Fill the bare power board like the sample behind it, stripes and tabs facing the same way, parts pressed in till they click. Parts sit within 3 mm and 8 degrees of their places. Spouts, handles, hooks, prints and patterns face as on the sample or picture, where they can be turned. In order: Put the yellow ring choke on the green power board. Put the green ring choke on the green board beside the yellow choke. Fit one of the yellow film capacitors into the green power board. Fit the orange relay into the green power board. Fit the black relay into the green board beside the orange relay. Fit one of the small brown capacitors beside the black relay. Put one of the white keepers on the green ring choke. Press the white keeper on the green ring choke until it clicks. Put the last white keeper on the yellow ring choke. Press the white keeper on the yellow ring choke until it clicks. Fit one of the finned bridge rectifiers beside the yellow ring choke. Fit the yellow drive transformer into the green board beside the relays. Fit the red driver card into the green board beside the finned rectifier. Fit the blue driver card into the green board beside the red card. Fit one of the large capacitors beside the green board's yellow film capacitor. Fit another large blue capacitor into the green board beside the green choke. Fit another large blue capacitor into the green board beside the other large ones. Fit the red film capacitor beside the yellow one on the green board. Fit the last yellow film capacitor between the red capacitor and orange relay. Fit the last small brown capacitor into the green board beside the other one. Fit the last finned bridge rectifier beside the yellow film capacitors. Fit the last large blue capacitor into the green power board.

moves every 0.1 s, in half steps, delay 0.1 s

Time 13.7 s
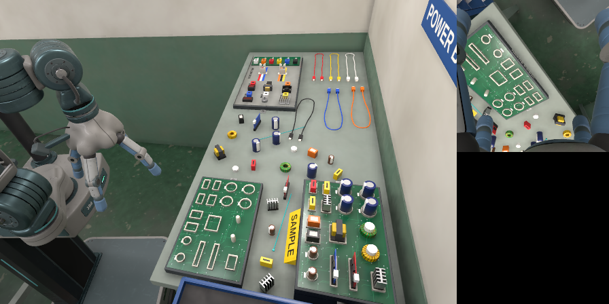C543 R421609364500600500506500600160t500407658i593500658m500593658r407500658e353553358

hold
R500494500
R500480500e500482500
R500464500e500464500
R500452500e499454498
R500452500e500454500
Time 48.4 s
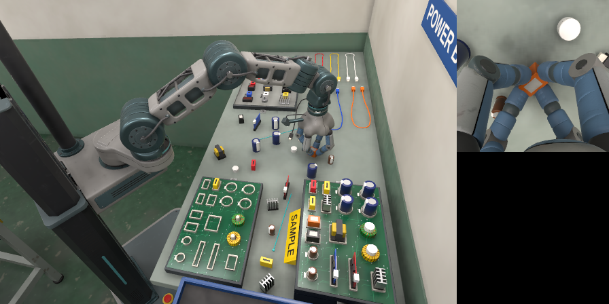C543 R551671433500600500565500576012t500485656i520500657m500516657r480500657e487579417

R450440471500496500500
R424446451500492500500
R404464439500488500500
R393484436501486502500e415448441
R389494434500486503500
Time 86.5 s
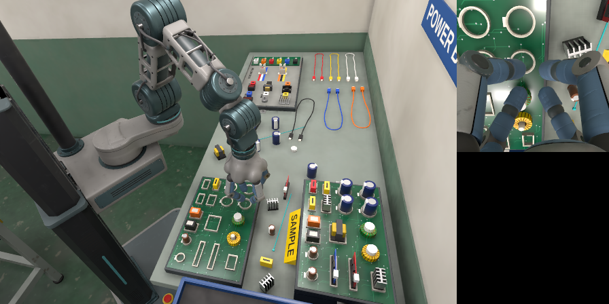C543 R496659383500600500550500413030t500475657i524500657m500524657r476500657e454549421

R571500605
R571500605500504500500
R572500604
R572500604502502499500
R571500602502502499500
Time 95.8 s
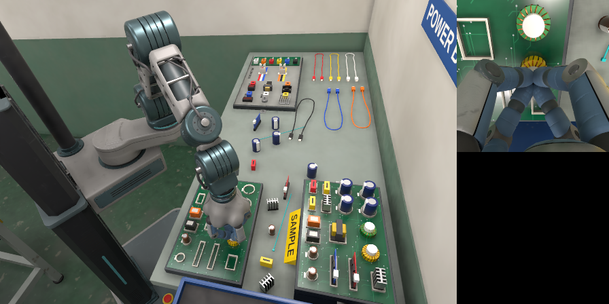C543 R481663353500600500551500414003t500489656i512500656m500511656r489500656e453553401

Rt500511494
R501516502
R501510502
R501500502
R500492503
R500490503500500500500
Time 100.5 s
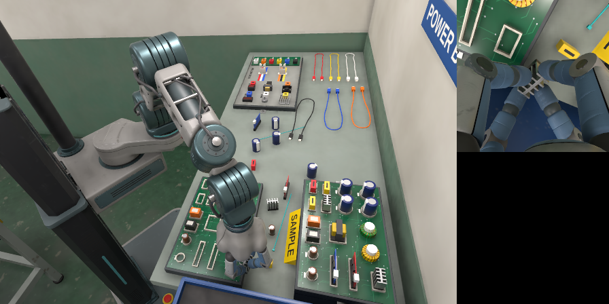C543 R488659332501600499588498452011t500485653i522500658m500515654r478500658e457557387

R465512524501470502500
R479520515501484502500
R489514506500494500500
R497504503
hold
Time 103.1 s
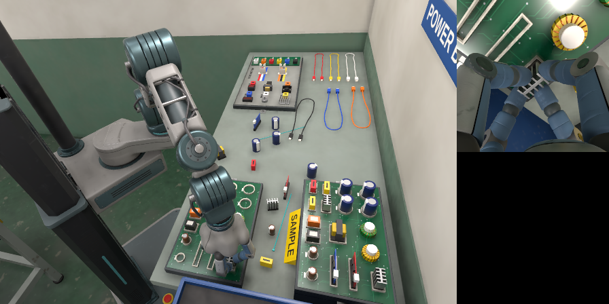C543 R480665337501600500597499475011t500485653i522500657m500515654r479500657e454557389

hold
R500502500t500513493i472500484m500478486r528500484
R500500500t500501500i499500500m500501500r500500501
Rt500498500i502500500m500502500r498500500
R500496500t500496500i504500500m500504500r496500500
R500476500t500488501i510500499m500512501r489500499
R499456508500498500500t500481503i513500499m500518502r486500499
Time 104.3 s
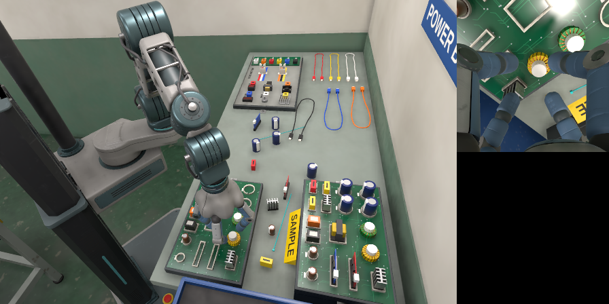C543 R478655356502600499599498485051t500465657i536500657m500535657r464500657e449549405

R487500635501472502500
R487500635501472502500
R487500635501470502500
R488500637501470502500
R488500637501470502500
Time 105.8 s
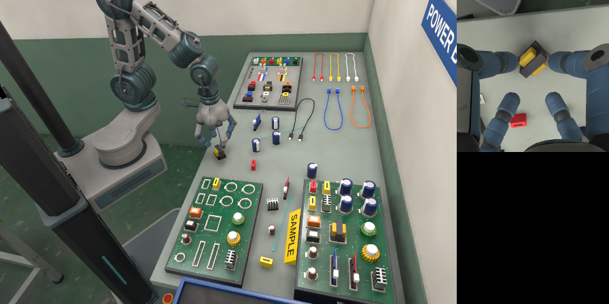C543 R470660444500600499591501542052t500464657i536500657m500535657r464500658e422543459

hold
hold
R499518498
R496534498
R496544498500502500500e529516491
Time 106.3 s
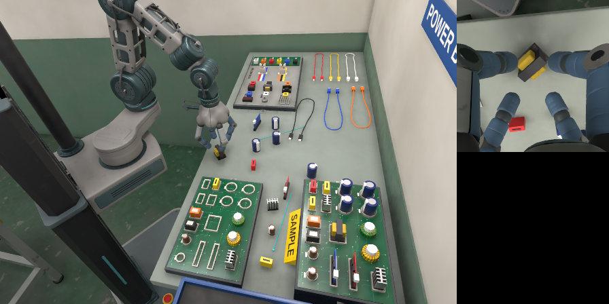C543 R470663444500600500590500543052t500464657i536500657m500535657r464500658e424543458

R497544500
R498536501
R502524499
R500512500
hold
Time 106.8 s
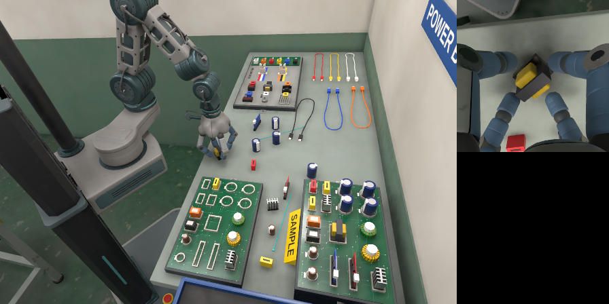C543 R470672444500600500591500542052t500464657i536500657m500535657r464500658e432547456

R500500500
hold
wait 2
Rt500512500i489500500m500488500r512500500
hold
Rt500513500i488500500m500488500r513500500
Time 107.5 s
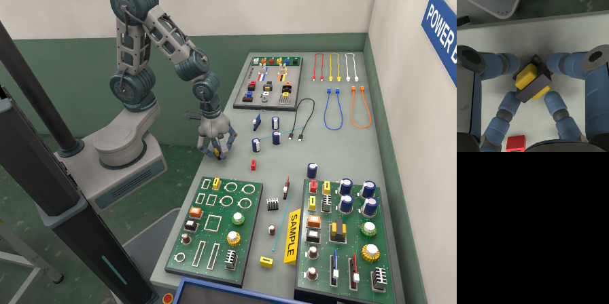C543 R470672444500600500591500542041t500470658i531500657m500531658r469500658e432547456

Rt500502499i496500498m500496498r505500498
Rt500509494i481500490m500484491r520500490
Rt500520487i465500478m500469479r535500477
Rt500526483i457500470m500462472r543500469
Rt500524485i458500471m500463474
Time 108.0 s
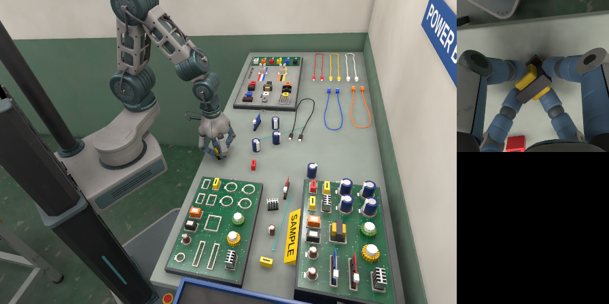C543 R470672444500600500591500542026t500478655i527500657m500522656r473500657e432547456

R500488500
R499470498r542500471
R502450483500502500500e457490507
R508434457500508500500
R514434426500514500500
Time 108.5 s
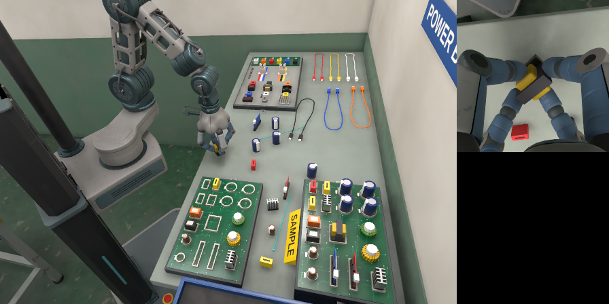C543 R470665441500600500591500541025t500478655i527500657m500522655r473500657e427545457

R518452399500522500500
R516472384500530500500
R511484377500534500500
R504492375500536500500
R498498375500538500500
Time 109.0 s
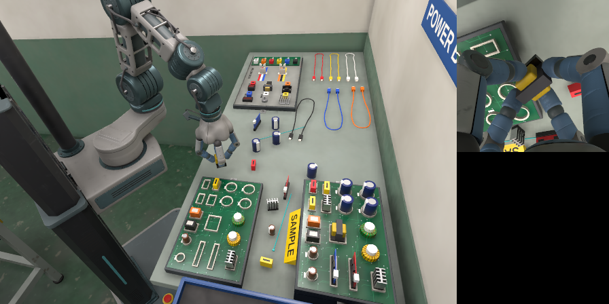C543 R473655413500600501598499518025t500478655i527500657m500522655r473500657e428544450

R494500376499538498500
R489500377499536498500
R483502382499532498500
R479506390499528498500e518520431
R479514408497522500500e515522439
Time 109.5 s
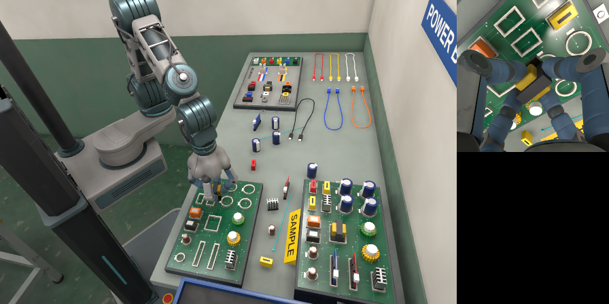C543 R470655380501600501599499485025t500478655i527500657m500522655r473500657e438547431

R483524432498514501500e514522447
R490532456498508501500
R495532478t500523487i458500471r542500470
R498522494
R500510500499500498500
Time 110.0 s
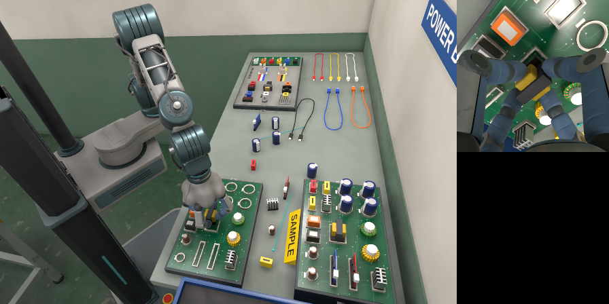C543 R467662367501600500597499475025t500478655i527500657m500522655r473500657e441552418

hold
hold
hold
R503504500
R503508500500502500500
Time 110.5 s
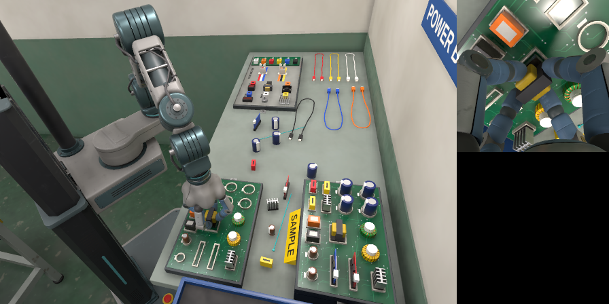C543 R467663367501600500597499475025t500478655i527500657m500522655r473500657e441553418

R502510499
R500508500
R500508500
R498510501
R500512500
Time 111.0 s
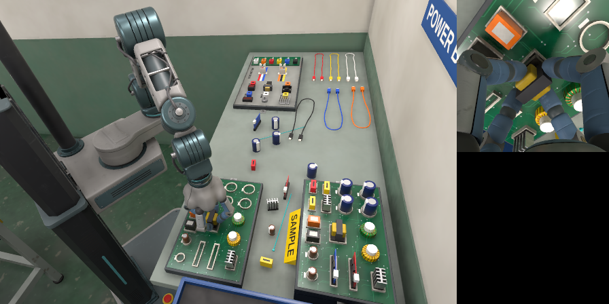C543 R467666367501600500597499474025t500478655i527500657m500522655r473500657e442554417

R501512502
R501512502
R501518502
R501522502t500522488m500464475r542499470
R501524502t500524485i459500472m500463473r541500471
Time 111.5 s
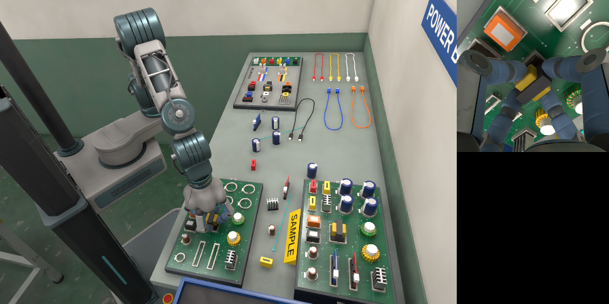C543 R467667367502600499597498475025t500478655i527500656m500522655r474500657e442554416

hold
hold
R501518502
R501512502
R501506502
R501500502
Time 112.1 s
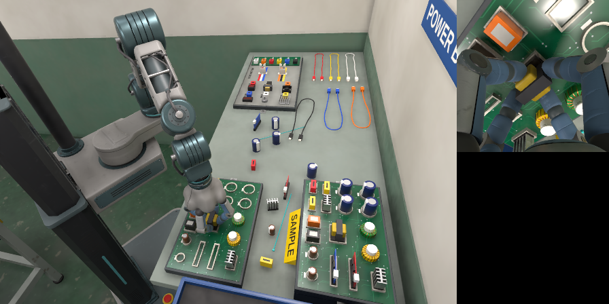C543 R467667367502600499597498475025t500478654i527500656m500522655r473500656e442554416

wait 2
R501500502t500518490i467500481m500471482r533500481
R501498502t500506497i488500495m500489495r512500495
R500498500t500499500i501500500m500501500r499500500
R500494500t500497500i503500500m500503500r497500500
R500474500t500496500i504500500m500504500r496500500
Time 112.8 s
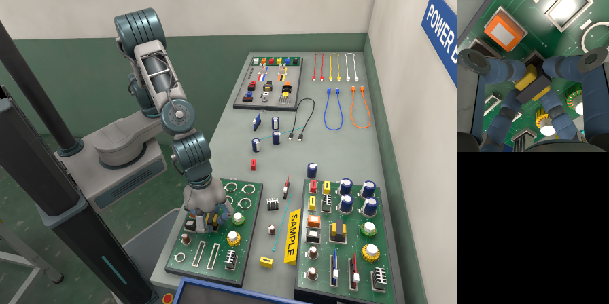C543 R467667367501600500597499475029t500476655i529500657m500524656r471500657e442554416

R505454503500502500500
R536446519500512500500i501500500
R572452537500526500500t500496501i501500500m500505501r498500500
R602472551501542502500t500495502i502500501m500506502
R616490560501554502500t500495502m500506501r498500500
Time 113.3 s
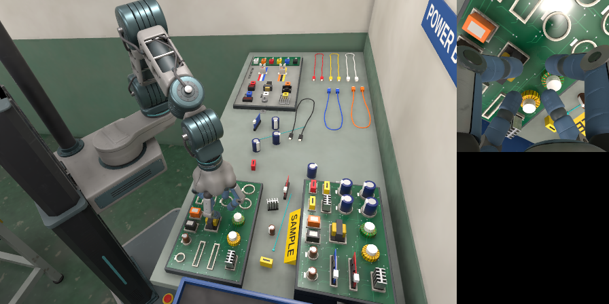C543 R477655372501600499592498462039t500471655i532500656m500528656r468500657e443551422

R622500563501560502500t500496502i502500501m500504501
R622500563500562500500m500503501r499500501
R618500561502560499500
R611502556502554499500
R593510548500542497500m500501500
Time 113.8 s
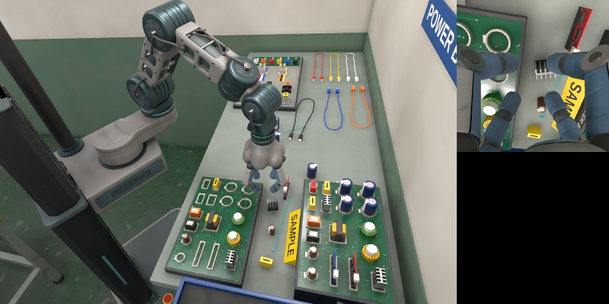C543 R509655389499600500560500420049t500466658i534500657m500534658r466500658e457555427

R572516537500528497500
R543524521500516497500
R522528508e517524499
R507520502500502500500
hold
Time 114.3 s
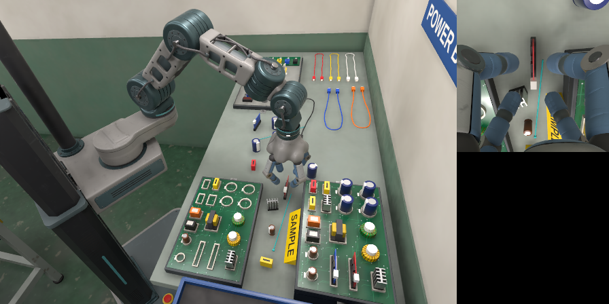C543 R523660395500600500543500410050t500466658i534500657m500535658r466500658e467562428

hold
hold
hold
R500522500t500501500i499500500m500499500r501500500
R498544501500498500500t500508497i488500496m500487496r513500496
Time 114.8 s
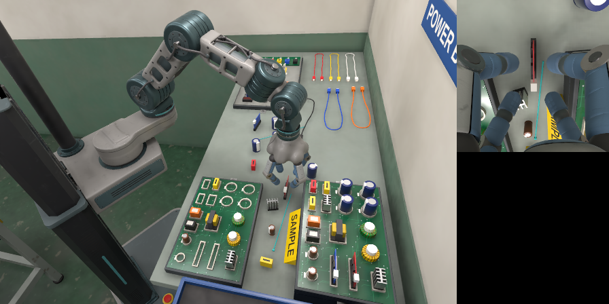C543 R523661396500600500543500410050t500466658i534500657m500535658r466500658e467563428

R498548501t500503500i497500500m500496500r503500500
R500536500t500511496i484500494m500484494r517500493
R500518500t500498501i502500501m500502501r498500501
R500506500i504500502m500504502r495500502
Ri508500503m500508503
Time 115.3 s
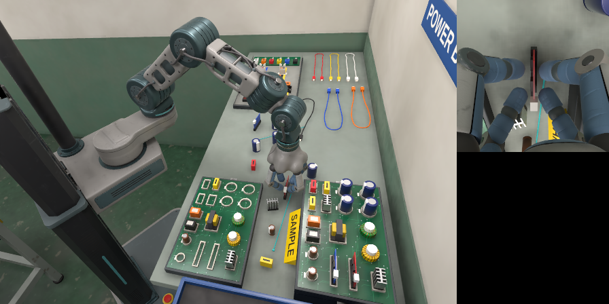C543 R523670396500600500544500410033t500473656i524500655m500524655r476500655e470566426

Rt500498501
R500500500t500504500i496500500m500496500r504500500
Rt500504500i496500500m500496500
Rt500504500i496500500m500495500r505500500
Rt500504500i496500500m500496500r505500500
Rt500504500i496500500m500496500r505500500
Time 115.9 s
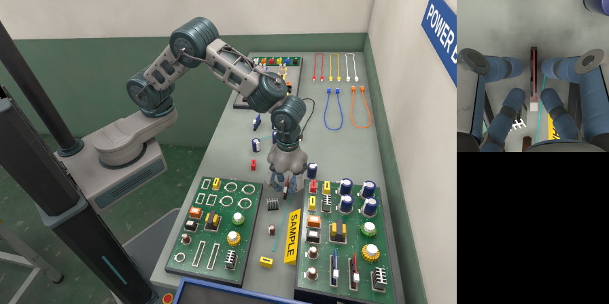C543 R523670396500600500544500410034t500473657i526500657m500526657r474500657e470566426

Rt500504500i496500500m500495500r505500500
Rt500504500i496500500m500496500r505500500
Rt500504500i496500500m500495500r505500500
Rt500504500i496500500m500495500r505500500
Rt500504500i496500500m500495500r505500500
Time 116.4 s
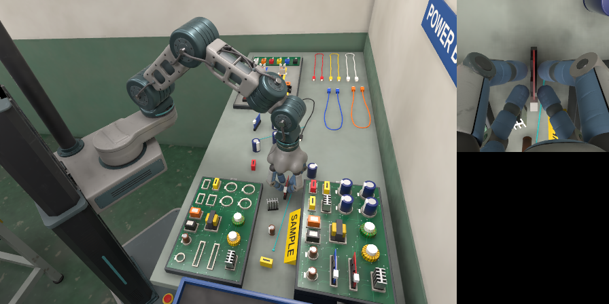C543 R523670396500600500544500410022t500479657i521500657m500520657r481500657e470566426

Rt500504500i496500500m500495500r505500500
Rt500504500i496500500m500495500r505500500
Rt500505500i496500500m500495500r500500499
Rt500505500i501500500m500499500r500500499
Rt500501500i499500500m500498499r503500499
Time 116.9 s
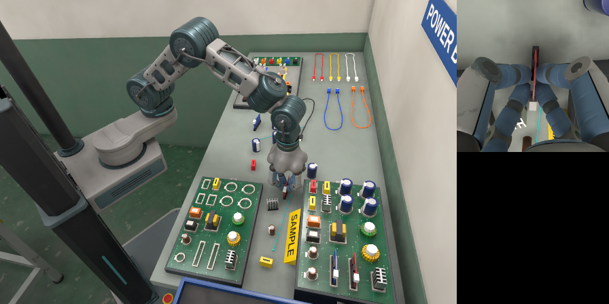C543 R523670396500600500544500410010t500485657i516500658m500514658r485500658e470566426

Rt500504497i491500496m500490495r512500495
Rt500509494i483500491m500482490r519500491
Rt500513492i478500487m500477486r523500487
R500496500i480500488m500479487
R499480498i481500489
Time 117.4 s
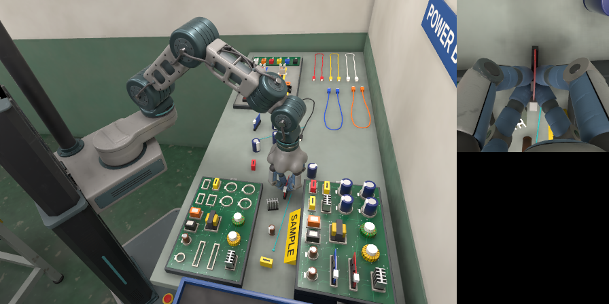C543 R523670396500600500544500410006t500488656i513500657m500512657r487500657e470566426

R496460495t500511494r521500488
R479438481
R460428461500498500500
R438438437
R422456424500496500500
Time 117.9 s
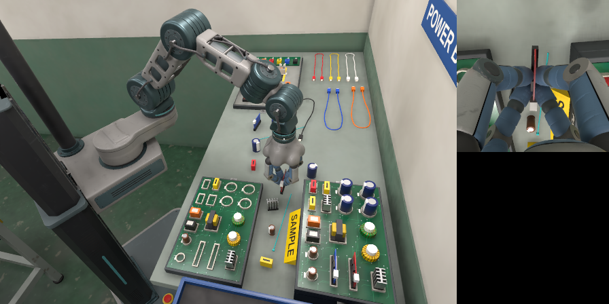C543 R519658392500600500545500411005t500488656i513500656m500512657r487500657e465560427

R415474415
R412486412501496502500
R412496412501496502500
R412498412500496500500
R410500413498496501500
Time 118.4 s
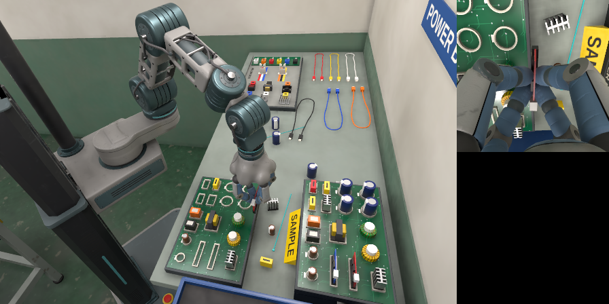C543 R494651367501600500548500412005t500488656i513500656m500512657r487500657e452554416

R412500412498496501500e473506458
R417506418e479514452
R426514426500498500500
R442528442
R459538459
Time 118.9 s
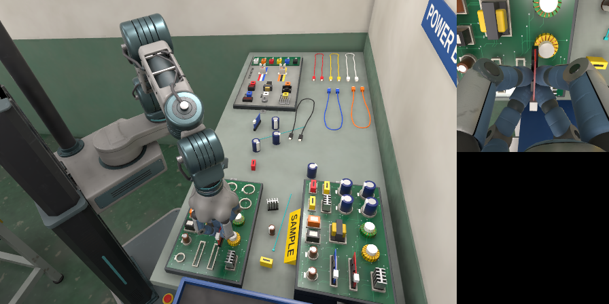C543 R474652348501600500550500414005t500488656i513500656m500512657r487500657e447555406

R478536479
R492530494
R500518500
hold
hold
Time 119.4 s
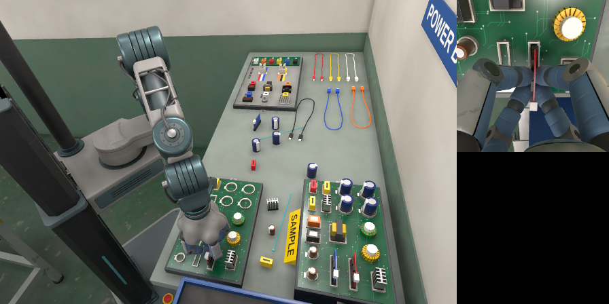C543 R468661342501600500551500414005t500488656i513500656m500512657r487500657e447559400

hold
R499506498498496504500
R500510497496494508500
R502512499
R501514502500498503500
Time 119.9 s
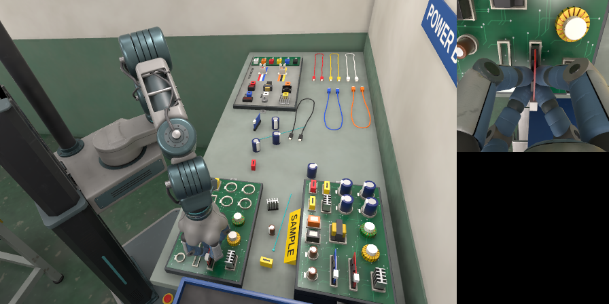C543 R468662341497600499553500415005t500488656i513500656m500512657r487500657e448560400

R500516500
R500516500
R500518500
R498518501
R500522500500500500500i482501490m499480488r521501487
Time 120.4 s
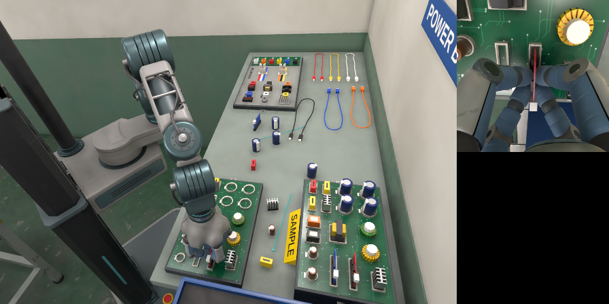C543 R468664341497600499553501415005t500488656i513500656m500512657r488500657e449560399

R500526500
hold
hold
R500518500
R500512500
R500506500
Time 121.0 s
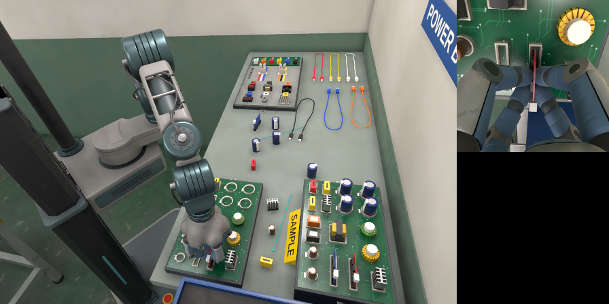C543 R468664341497600498554500416005t500488656i513500656m500512656r488500657e449560399

R500502500
R500502500
R500502500
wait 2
R500500500t500506497i490500495m500490495r511500495
Rt500501500i500500499m500501500r501500500
R500498500t500498500i502500500m500502500r498500500
R500496500t500496500i504500500m500504500r496500500
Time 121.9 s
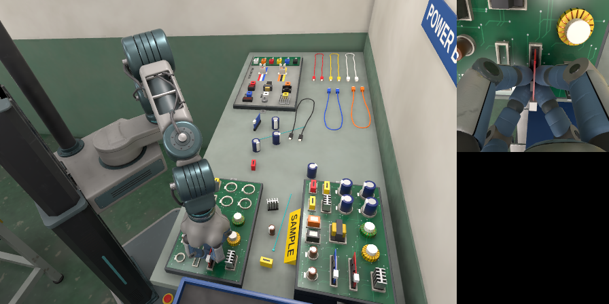C543 R468664342497600498553501416008t500487657i514500657m500513657r486500658e449560399

R501480504t500489500i511500500m500512500r489500499
R504462515t500487500i513500500m500514499r486500499
R513458551500502500500t500491501i509500501m500512500r490500500
R523464587500504500500m500505500r496500500
R530478612500504500500m500500501
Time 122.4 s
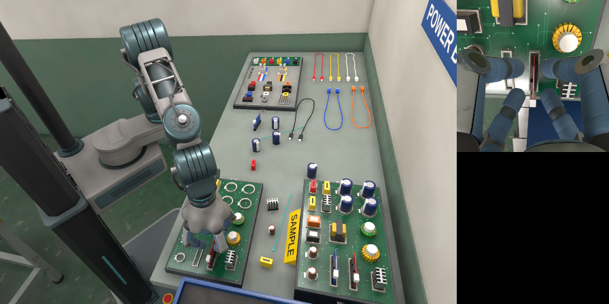C543 R470657349497600499553500415035t500473657i526500657m500527657r473500657e448556405

R533492623502504499500
R535500624502506499500
R535500624502506499500
R534500627502506499500
R534500627502506499500
